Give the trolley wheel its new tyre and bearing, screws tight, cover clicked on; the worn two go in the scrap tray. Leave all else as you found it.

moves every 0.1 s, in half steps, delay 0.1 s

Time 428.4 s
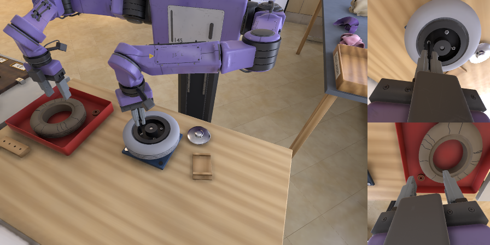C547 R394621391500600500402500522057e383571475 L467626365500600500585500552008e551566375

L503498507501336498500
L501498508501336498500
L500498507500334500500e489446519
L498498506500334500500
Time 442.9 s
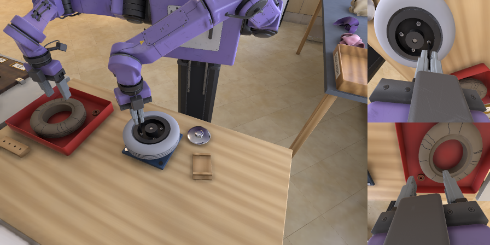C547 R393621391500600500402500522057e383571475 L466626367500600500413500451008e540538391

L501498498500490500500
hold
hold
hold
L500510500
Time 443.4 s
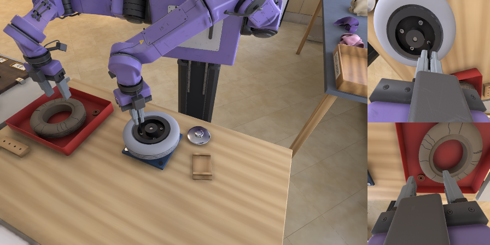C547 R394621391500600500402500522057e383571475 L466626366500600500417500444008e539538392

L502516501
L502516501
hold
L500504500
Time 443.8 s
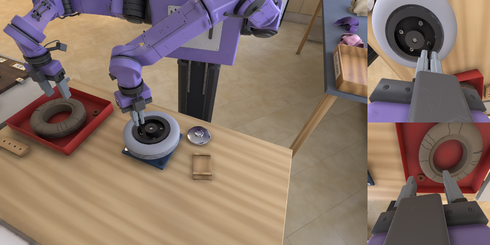C547 R394621391500600500402500522057e383571475 L466628367500600500417500444008e538538391

hold
hold
L502500501500550500500e513512482
L503500502500598500500
L506498502500638500500e532532459
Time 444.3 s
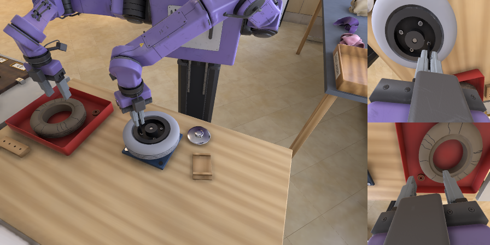C547 R394621391500600500402500522057e383571475 L466628367500600500414500448008e539539391

L507498500500654500500
L508498499500660500500e533544457
L507498497500662500500
L507500497500664500500e530550462
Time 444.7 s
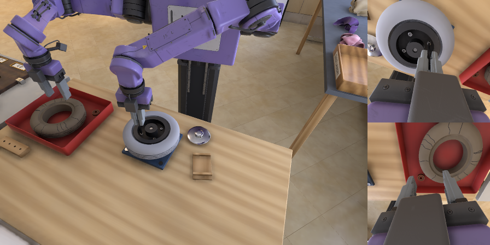C547 R394621391500600500402500522057e383571475 L467628367500600500403500524008e544544385

L506500495500664500500
L505500493500664500500e522554469
L505500493500664500500e519554474
L502500494500664500500e516556477
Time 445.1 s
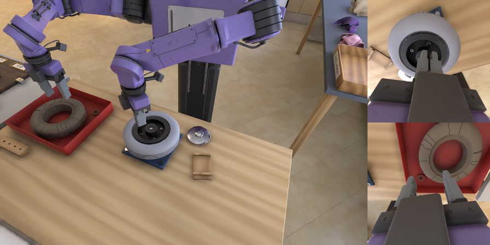C547 R394621391500600500402500522057e383571475 L468628366500600500458500591008e548552379

L500500493500664500500
L497500493500664500500e510556485
L497500493499664502500
L496502495499664502500e503554490
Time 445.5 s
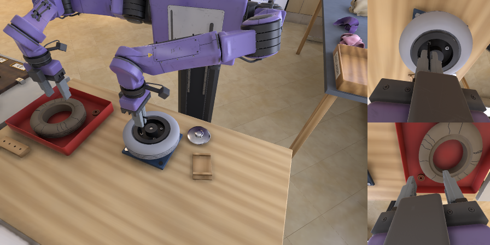C547 R394621391500600500402500522057e383571475 L468628365500600500544500590008e550560376

L495502497499664502500
L494502498500664500500e498556496
L494502498500664500500
L493502500500664500500e496552499
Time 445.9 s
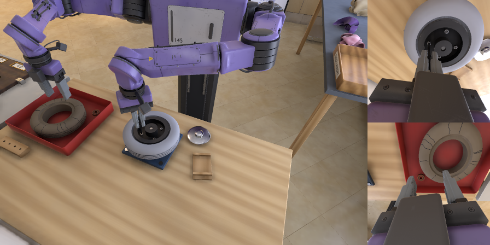C547 R394621391500600500402500522057e383571475 L467628364500600500598500522008e550568375

L494500501500664500500
L495500504500664500500e495550504
L495500507500664500500
L495500507502664501500e493552507
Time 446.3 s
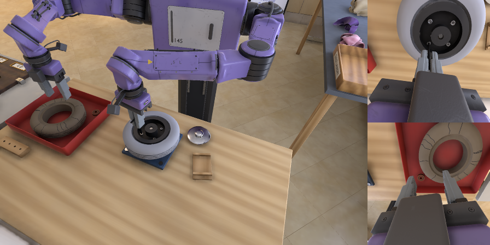C547 R393621391500600500402500522057e383571475 L466628365500600500578500438008e549576375

L498500506500656500500e495544507
L499494504500614500500
L500488503500558500500
L500486500500480500500
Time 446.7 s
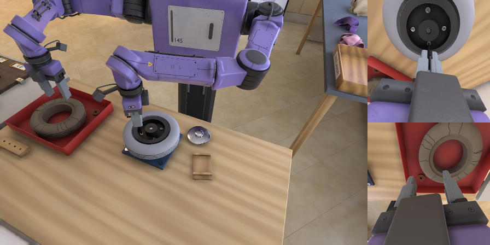C547 R394621391500600500402500522057e383571475 L465628365500600500508500400008e548582376

L501490498500414500500e505472496
L502496494500368500500e508466496
L505498493500348500500
L505498493502340501500e509458494
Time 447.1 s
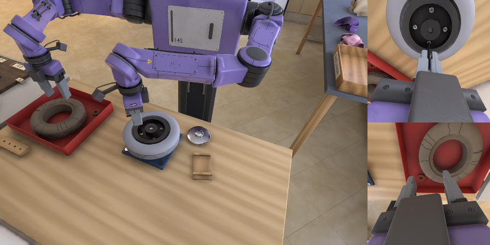C547 R394621391500600500402500522057e383571475 L465626365500600500534500406008e548579376

L506498495500338500500e510452497
L507500497500336500500e508452499
L508500499500336500500
L507498500500336500500e506450502
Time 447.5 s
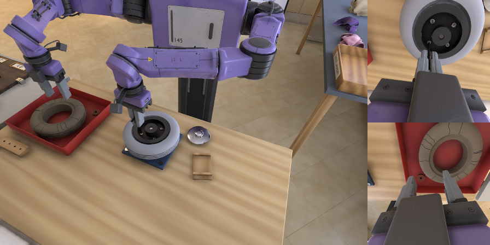C547 R394621391500600500402500522057e383571475 L466626364500600500594500466008e550572375

L507498500500336500500
L506498502500336500500e503450507
L507500505500334500500
L505500506502334501500e497450510
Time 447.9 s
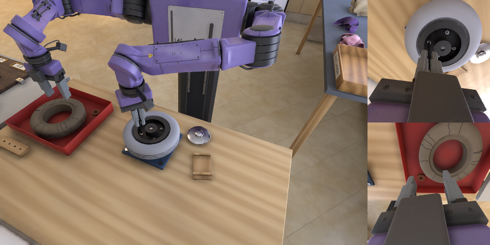C547 R394621391500600500402500522057e383571475 L467626365500600500586500552008e550564375

L503500507502336501500e492450514
L503498507502336501500
L501498506501336498500e486448522
L498498506501336498500
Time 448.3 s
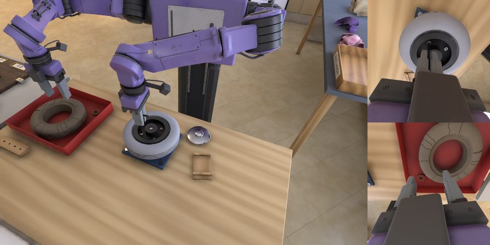C547 R394621391500600500402500522057e383571475 L468626366500600500513500599008e550555377

L497500508500336500500e480452528
L497500505500336500500e478452531
L495500504500336500500
L494498501500336500500e472456539
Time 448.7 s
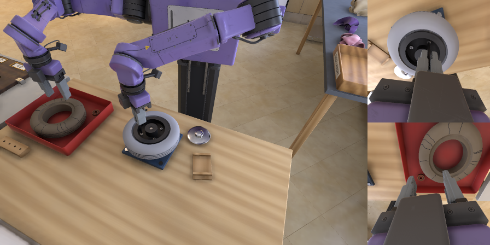C547 R393621391500600500402500522057e383571475 L467626367500600500431500573008e546547382

L493498500500336500500
L494498498500336500500
L494498498500344500500e470466542
L497498498499384502500
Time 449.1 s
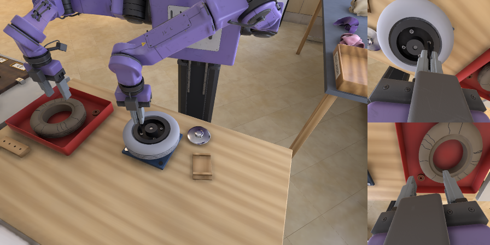C547 R394621391500600500402500522057e383571475 L466626367500600500400500492008e541540388

hold
hold
L500500500
hold
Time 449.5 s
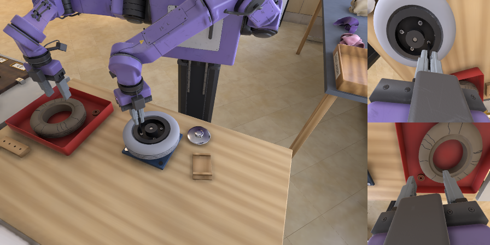C547 R394621391500600500402500522057e383571475 L466626367500600500416499445008e539537392

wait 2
L500502500
hold
L501508498
L501512498
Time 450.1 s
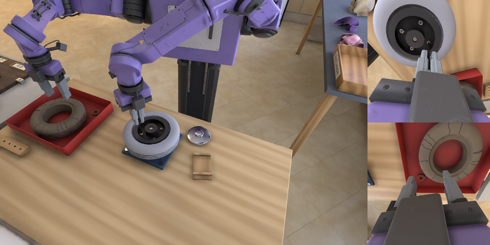C547 R394621391500600500402500522057e383571475 L466626367500600500417499445008e538537392

L500512500
hold
L500502500500498500500
hold
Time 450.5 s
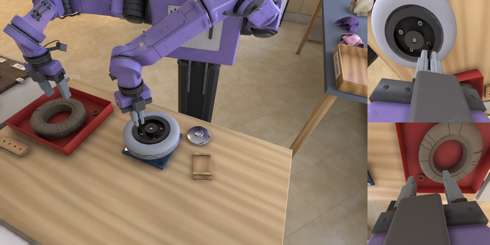C547 R394621391500600500402500522057e383571475 L466628366500600500417500445008e538538392

hold
hold
L502500501500546500500
L504500501500594500500e521520471
